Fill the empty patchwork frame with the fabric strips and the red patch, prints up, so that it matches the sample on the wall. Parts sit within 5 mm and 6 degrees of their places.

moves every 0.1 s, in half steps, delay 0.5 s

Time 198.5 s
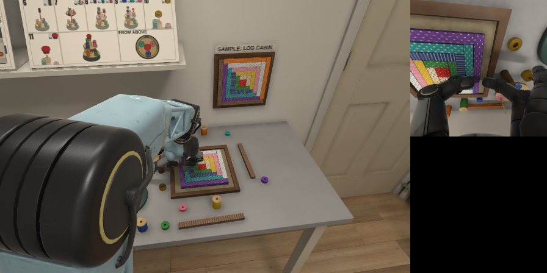C539 R472655403490596525401494484015t500479658i530618662m500518660r470618662e465540281

R383486478488500491500
R381494478488500491500
R383506478488500491500
R383516478488500491500
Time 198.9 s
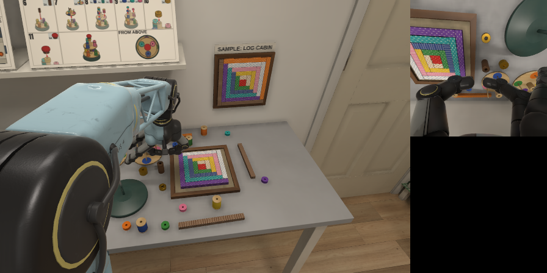C539 R452639399495598518401498485016t500479658i530624658m500518660r470625657e459538276

R387530478488500491500
R395548478488500491500
R417566483490498495500
R443576489494498498500
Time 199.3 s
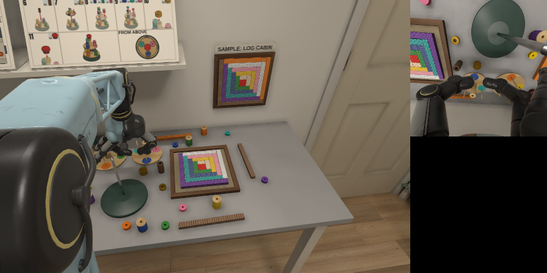C539 R427639394502599510401504486016t500479658i530624657m500518660r470624657e455539278

R470568494
R488552497498500500500
R498526500
hold
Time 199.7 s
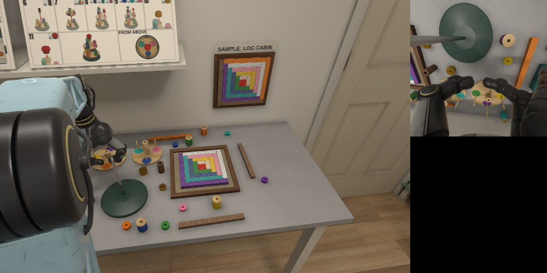C539 R408648390508600503402508485016t500479658i530624657m500518660r470624657e450542289

R502498498
hold
hold
hold
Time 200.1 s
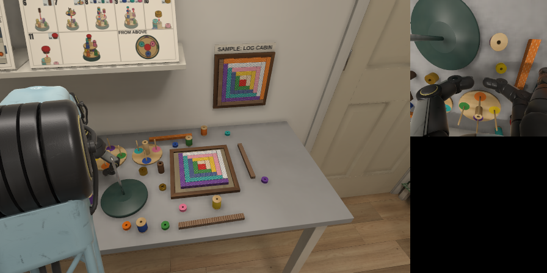C539 R404660390509600501402509485016t500479658i530624657m500518660r470624657e449544296

R500502500
R502506500
R502510500
R500510500
R500510500
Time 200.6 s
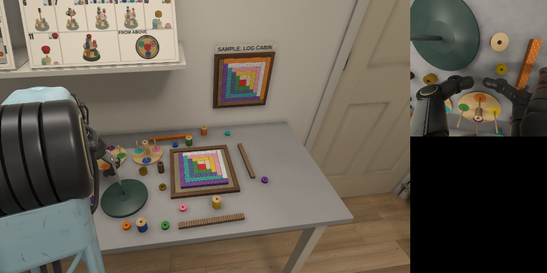C539 R404659389509600501402509484016t500479658i530624657m500518660r470624657e449544295

R500512500
R500512500
R500512500
R500510500
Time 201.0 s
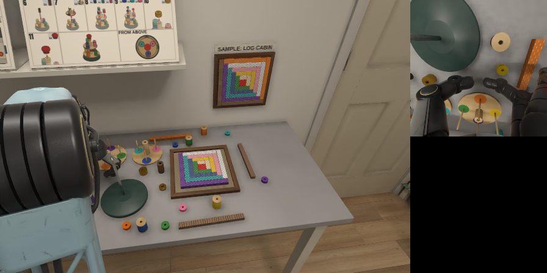C539 R404662390509600501402509485016t500479658i530624657m500518660r470624657e449544296

R500510500500500502500
hold
R502504500
hold
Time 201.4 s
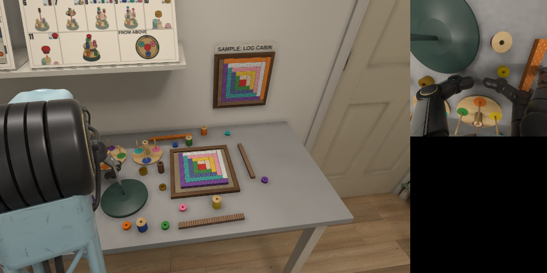C539 R404664390509600501402509485016t500479658i530624657m500518660r470624657e449545297

hold
hold
hold
hold
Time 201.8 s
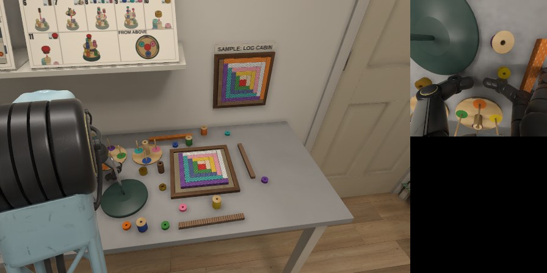C539 R404665390508600501402508485016t500479658i530625657m500518660r470625657e449545298

R508500500
R518500503
R528498504
R530500504
R528500504
R522498505
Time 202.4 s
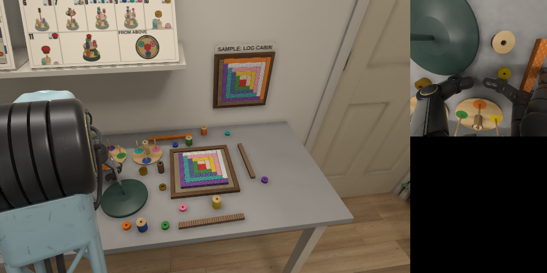C539 R405665390508600501402508484016t500479658i530625657m500518660r470625657e449545298

R512494503
R502490500
R498484500
R500480500
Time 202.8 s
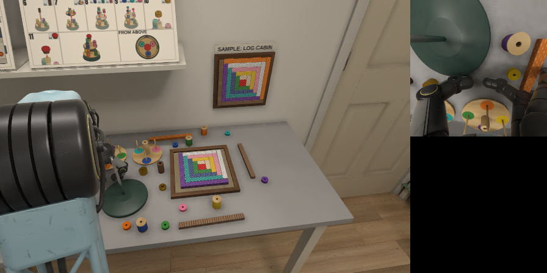C539 R411665391508600501402508484016t500479658i530625657m500518660r470625657e451544296

R502484500
R502488498
hold
R500498500
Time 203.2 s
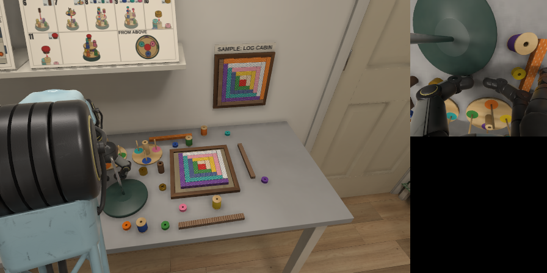C539 R412663391508600501402508484016t500479658i530625657m500518660r470625657e451544295

hold
hold
R496486498500506500500
R492472496500516500500
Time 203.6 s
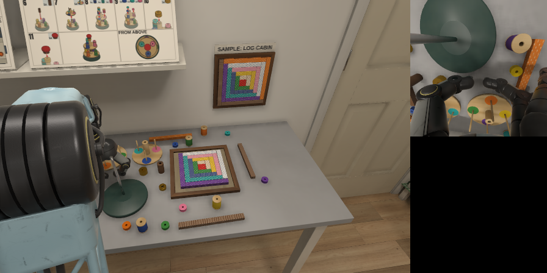C539 R412661391508600501402508484016t500479658i530625657m500518660r470625657e451543294

R488468495502530502500
R486472495502546502500
R484476495504558504500
R484480495504564504500
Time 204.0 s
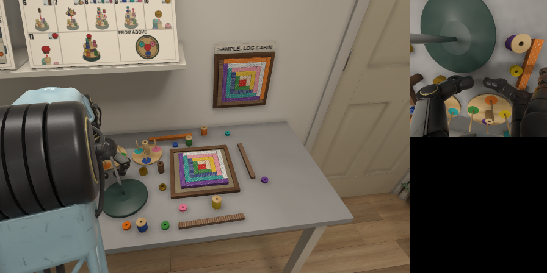C539 R412660391508600501401508486016t500479658i530625657m500518660r470625657e451543294

R486486495504566504500
R486490495504568502500
R488492493506568502500
R488492493506566500500
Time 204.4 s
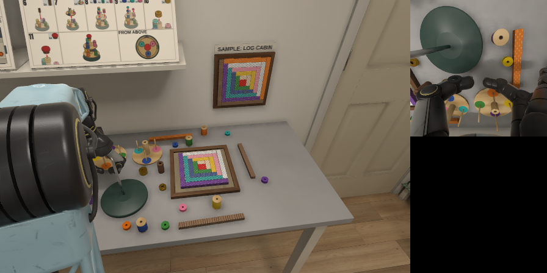C539 R408653389506600501403505525016t500479658i530625657m500518660r470625657e450542291

R486496493506566500500
R484498495506566500500
R484500495506566498500
R484502497506566496500
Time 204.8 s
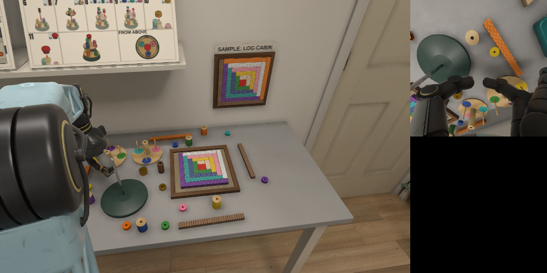C539 R406651389505600501424503564016t500479658i530625657m500518660r470625657e448542289

R482506499504568496500
R480508501502568496500
R478508503502566496500e487510527
R478510503502566496500e492510532
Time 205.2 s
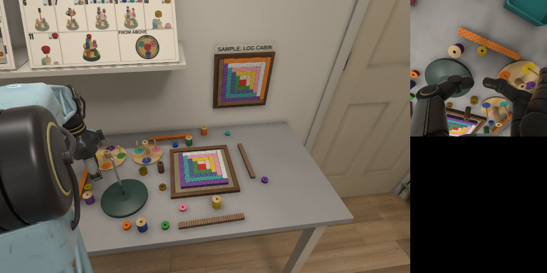C539 R403650387507600503464500593016t500479658i530625657m500518660r470625657e446541287

R478510505500566496500e490512534
R476512503498566494500e490516538
R474512503498566494500e490516538
R476512503498568496500e492516538
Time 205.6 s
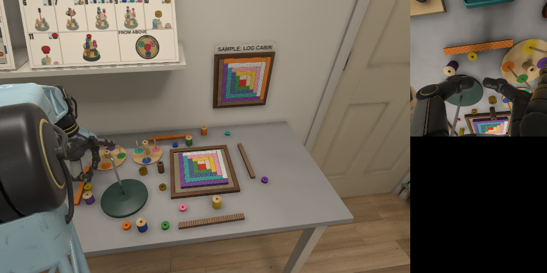C539 R398652388512599500521497598016t500479658i530625657m500518660r470625657e443543291

R476512503498568496500e492516536
R478514503498566496500e492516534
R476512501496562498500e492516530
R478510501496558498500e495514526
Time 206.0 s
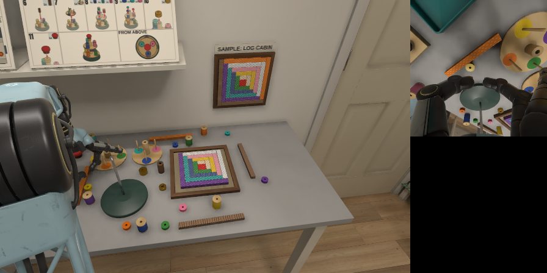C539 R393654388514599494561496579016t500479658i530625657m500518660r470625657e440546299

R484512499498546498500e497510520
R490514499498530500500e495506512
R496508500498516500500e498504506
R498502500
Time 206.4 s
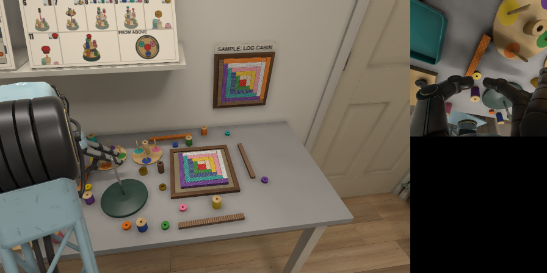C539 R388657388511598485593495536016t500479658i530625657m500518660r470625657e439549306

hold
hold
R500510500502498502500
R502522502
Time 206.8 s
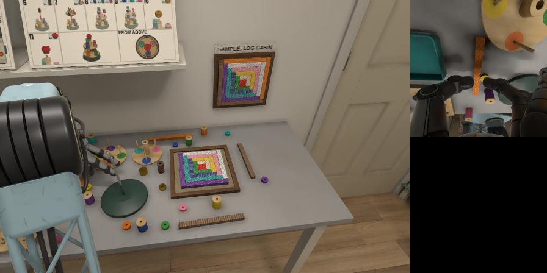C539 R386659388509598481599494516016t500479658i530625657m500518660r470625657e438551309

R502526502
R500526500
R500520498
R500512500
hold
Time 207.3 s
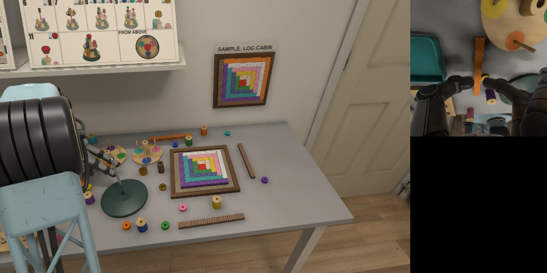C539 R386662388508598482598495517016t500479658i530625657m500518660r470625657e438551310

hold
hold
Rt500504500m500496500
Rt500505500m500494500
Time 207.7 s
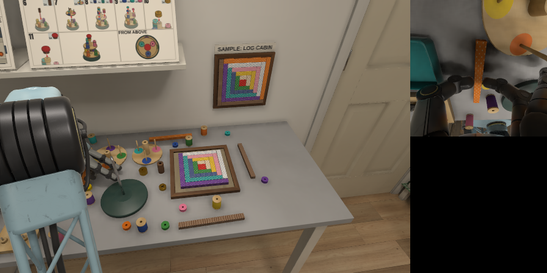C539 R386666388508598482598495517016t500479658i530625657m500518660r470625657e437552311

Rt500505500
Rt500499500m500499499
Rt500501498i500498502m500495497r500498501
Rt500502498i500494505m500494497r500496504
Rt500503498i500493506r500493506
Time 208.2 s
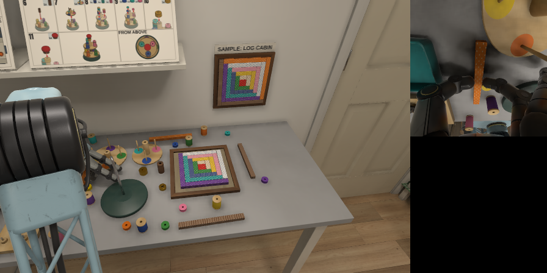C539 R386666388508598482598495517011t500481658i530625657m500516661r470625657e437552311

Rt500504498i500492506m500494497r500492506
Ri500492506m500493497r500492506
Rt500505498i500492506r500492506
Rt500506497i500492505m500492496r500492505
R498490496t500505497i500492505r500492505
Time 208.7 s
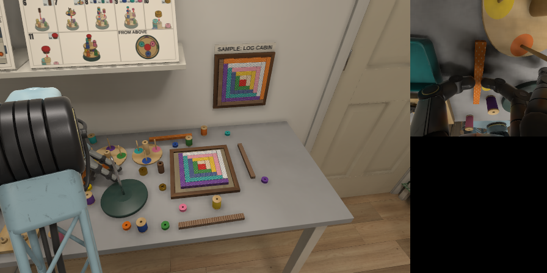C539 R386666388508598482598495517010t500481658i530621660m500514660r470622659e437552311

R493472488500498500500t500504498i500492505m500494497r500492505
R493452478500496500500i500492505m500495498r500492504
R498442470502494500500t500503499i500495503m500496498r500495502
R523446473504490502500t500502499i500500499r500500499
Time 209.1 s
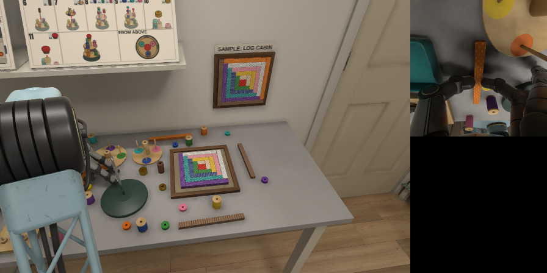C539 R386666388508598482598495517010t500481658i530611667m500514660r470612667e437552311

R559460485504490504500i500504497r500505497
R592480503504498504500i500507496m500497499r500507497
R611498516504514506500i500507496r500507496
R613512524502532508500i500506496r500506497
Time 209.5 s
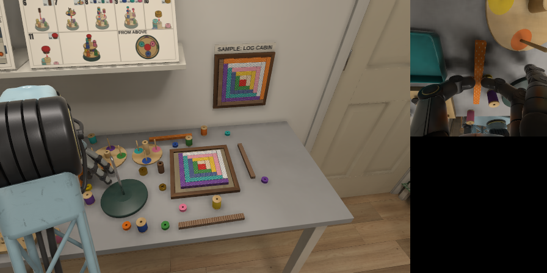C539 R384659385508598482598495519010t500481658i530602673m500515660r470601673e438549305

R603522528500552508500i500505497r500505497
R583522528500564506500i500504497m500498499
R569512528502566508500i500503498r500502498
R565500528502566508500i500503498r500502498
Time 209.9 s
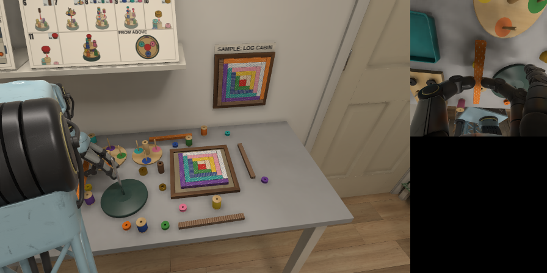C539 R402652384505599487598498519010t500481658i530607670m500515661r470607670e446544295

R565488528503566510500
R566482532505566510500r500502499
R570476536505566510500
R580480542505566512500
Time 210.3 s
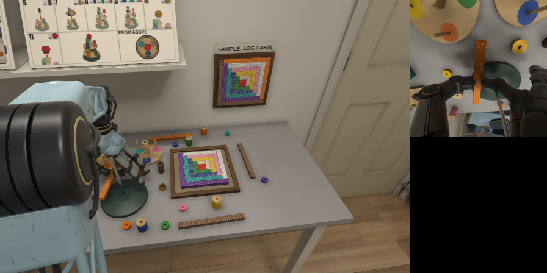C539 R419656389495599487598503482010t500481658i530612667m500515661r470612667e451543294

R591486549505564512500i500501500
R601494554505562510500
R607502556502556508500
R613508552498546506500i500501499r500501499
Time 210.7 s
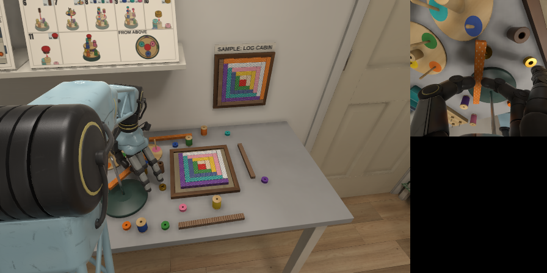C539 R433653396482598495577511437010t500481658i530614665m500515661r470614665e455542292

R618516548492534504500i500503498
R612520546484522501500
R604520548478512499500i500500499e543550592
R591518553476504497500i500500499
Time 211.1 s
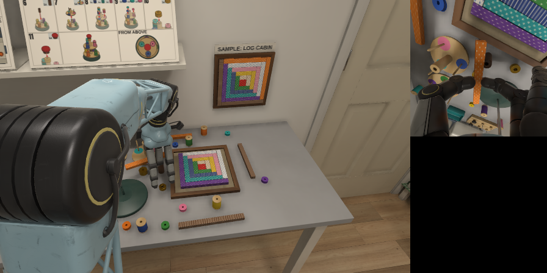C539 R453651407475596509538518409010t500481658i530616665m500515661r470615665e460543294

R571512562478500493500i500499501
R547510565481498489500
R523514547487498489500
R504518528492498492500i500500499
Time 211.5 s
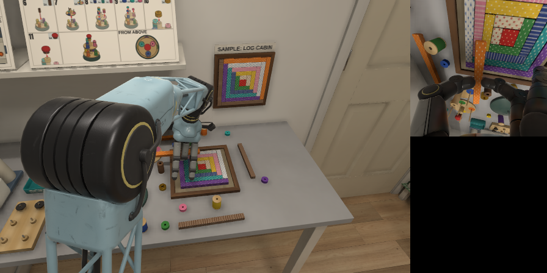C539 R477654417474596505515510402010t500481658i530618663m500515661r470615664e467551310

R495510512498500494500i500502498
Ri500501499
R500498498i500498501
hold
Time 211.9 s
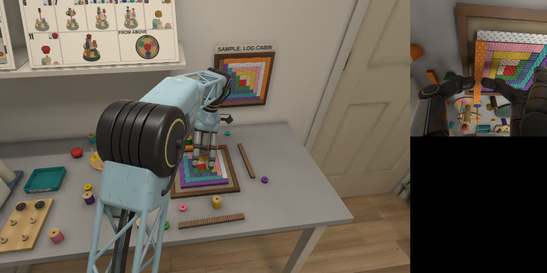C539 R492658430480597489515492401010t500481658i530617664m500515661r470616664e472565330

R498502500
R500506500496500502500
R500510500494500502500
R500512500
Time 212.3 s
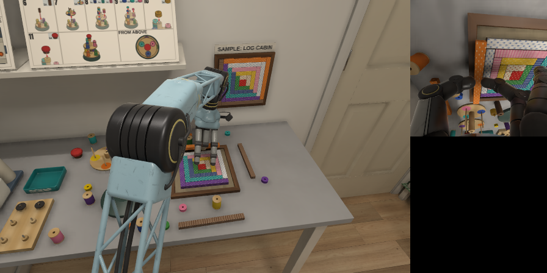C539 R491659432482598488515491402010t500481658i530616664m500515661r470616664e471566332

R500510498
R500508496
R500504494
R500500494
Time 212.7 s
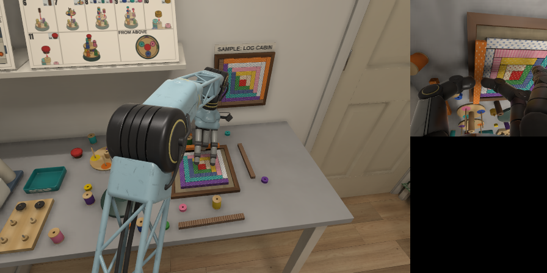C539 R491660432482597486515488402010t500481658i530615664m500515661r470616664e472568333

R502504496
R500508498498500500500
R500510498
hold
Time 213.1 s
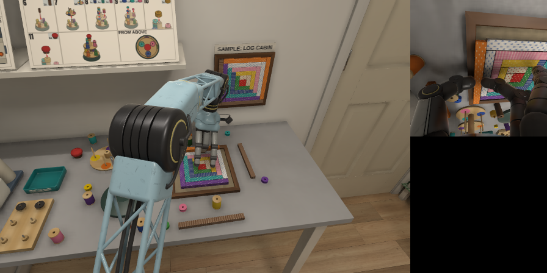C539 R491662431482597486515488402010t500481658i530615664m500515661r470616664e472568333

R500502500
hold
hold
Rt500501499
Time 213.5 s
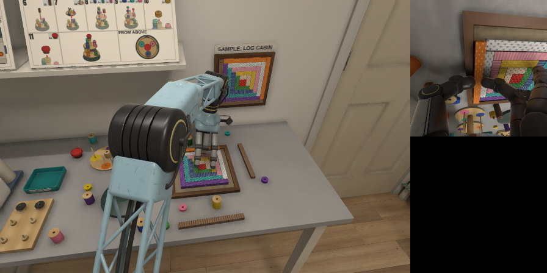C539 R491663431482597485515487402010t500481658i530615664m500515661r470616664e472568333

R500502500t500501500m500499500
Rt500499500m500501500
hold
R500498498500498500500t500499500
R503490488502492500500t500498500m500502500
R507482478506484498500t500498500i500501499m500503500r500501499
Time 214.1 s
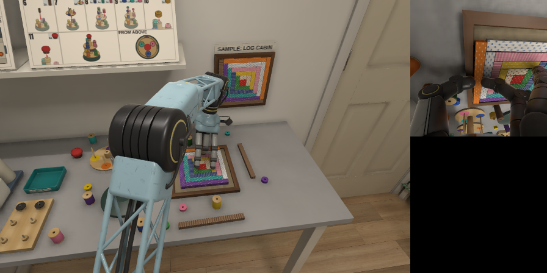C539 R491664431482597485515487402010t500481658i530615664m500515661r470616664e472568333

R510482468506470496500t500498500i500503498m500504500r500503498
R512490461504454494500
R512496455504442492500t500500499i500505496r500505496
R511496452506436492500i500505496r500505496
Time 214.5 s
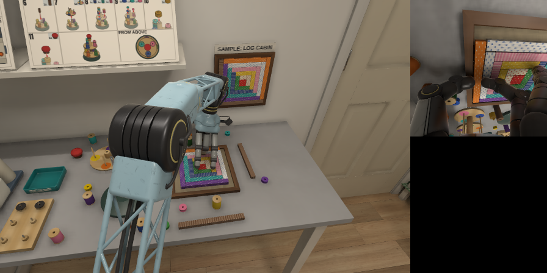C539 R492663430482597485517488402012t500480658i530615664m500515660r470616664e472567332

R509494452507434490500t500501500i500505496r500505496
R508496454505434490500i500504497m500499499
R508492456505434490500r500501499
R508492458507434490500
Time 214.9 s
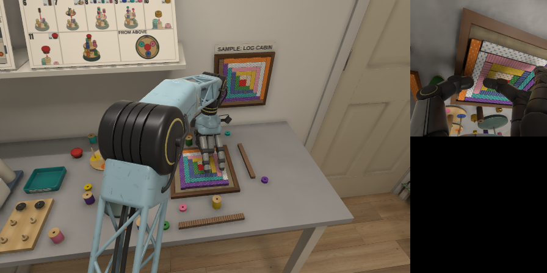C539 R494661422491598485547491412017t500479658i530618662m500519661r470619662e470561325

R506486460507438490500
R506482464506444492500r500502498
R505480474506456492500
R503478482504470494500
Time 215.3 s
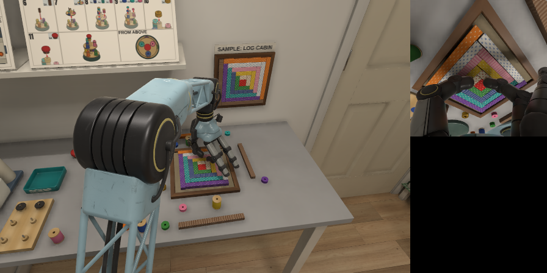C539 R497660412504599488583490445016t500479658i530624657m500519660r470624658e468553313

R500486492500486496500r500503497
hold
R500500502500500500500
hold
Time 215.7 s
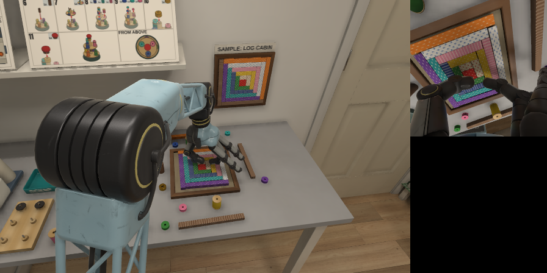C539 R498656404514599498598486486016t500479658i530624657m500519660r470623659e466546301

hold
R498496498500492500500t500498500m500502500
R498494492500478500500t500494500m500505500
R499494488500462500500t500493500m500507501
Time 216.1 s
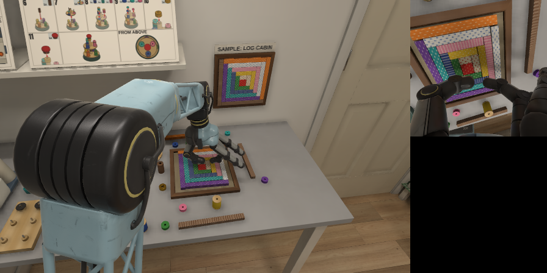C539 R498655404515599499598485490016t500479658i530624657m500519660r470622659e466545298

R499498484500450500500
R499498480500444500500m500503500
R497498480500440500500
R497500480500436500500
R497500480500436500500
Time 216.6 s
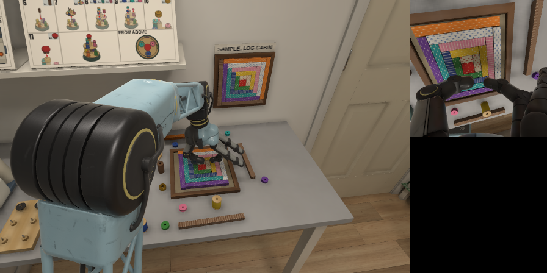C539 R498654403515599501599485502022t500476658i530624657m500522660r470622659e466544295

R499500480500436500500
R499502480500436500500
R499502480500438500500
R499500480500438502500
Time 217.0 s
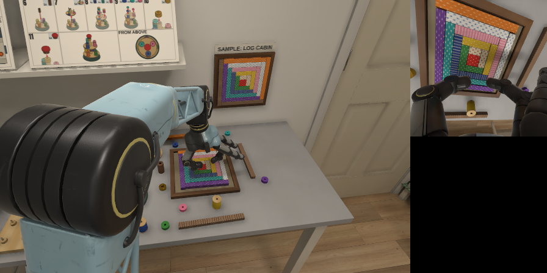C539 R497654399513599507589485543030t500473658i530624657m500526660r470622659e466542288

R499502480500436502500
R499502482500438500500
R499504482500440500500
R499506484500446500500
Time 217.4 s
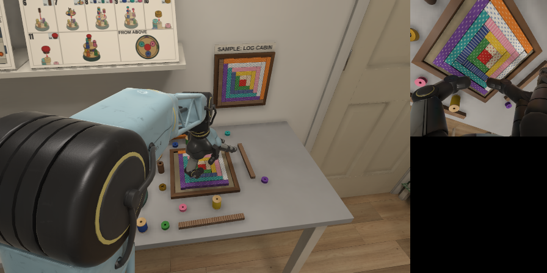C539 R497654395509599513558484580030t500472658i530624657m500526660r470622659e466540282

R501510488500458500500
R498512492498472500500e514500501
R500510496498486502500
hold
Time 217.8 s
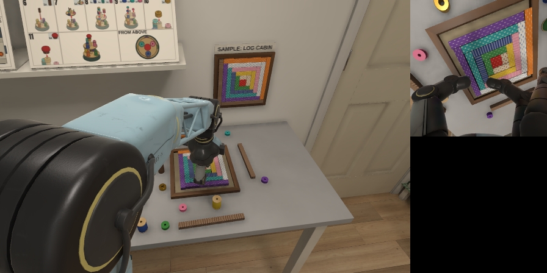C539 R496654391502599515515484598030t500472658i530624657m500526660r470622659e466539278

hold
hold
R504510500
R506522500
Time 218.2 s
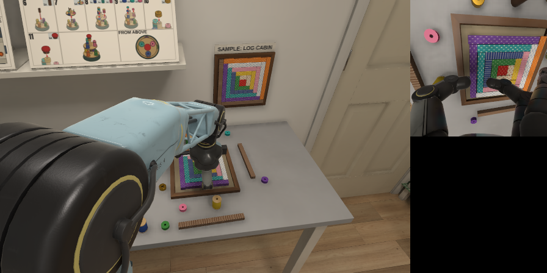C539 R496657389498599515487485598030t500472658i530624657m500526660r470622659e468539277

R506528500
R502524500
R500518500
R500512502500500498500
